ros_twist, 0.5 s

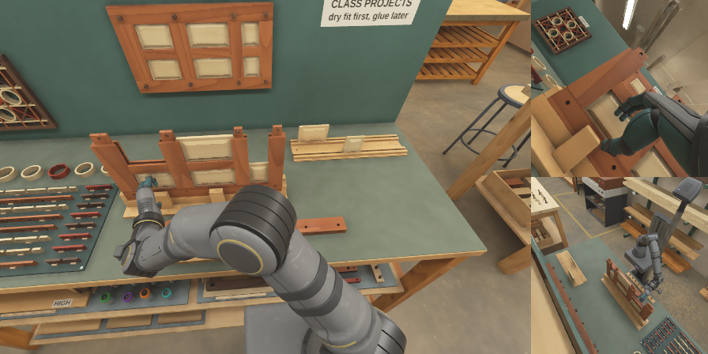R 446 415 971, 74 2 -67, 66 20 73, 43, tips 12 12 105, 20 67 105, 5 67 105. Base. Head -5 48. Camera 18 153 1494, 67 -6 -74, -9 -100 0

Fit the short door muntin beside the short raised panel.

twist: {linear: {x: -0.044, y: -0.026, z: -0.097}, angular: {x: -0.08, y: 0.99, z: 0.37}}
gripper: {position: 0.043}
thumb: {thumb_x: 0.000, thumb_y: 0.000, thumb_z: 0.000}
index: {index_x: 0.000, index_y: 0.000, index_z: 0.000}
middle: {middle_x: 0.000, middle_y: 0.000, middle_z: 0.000}
cmd_vel: {linear: {x: 0.000, y: 0.000}, angular: {z: 0.000}}
head: {pan: 0.00, tilt: 0.00}
